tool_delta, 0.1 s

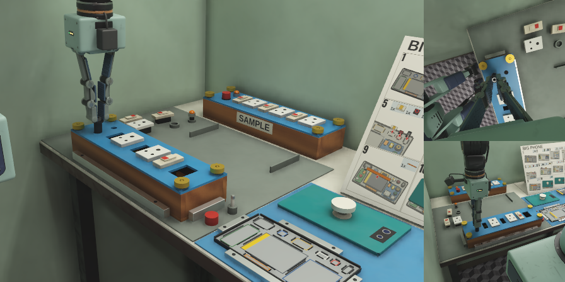R -218 296 860, -5 100 1, 73 3 68, 12. Base. Camera 1200, 1 38 92, 100 -2 0

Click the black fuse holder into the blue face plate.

R501499501496497500495 B500500500
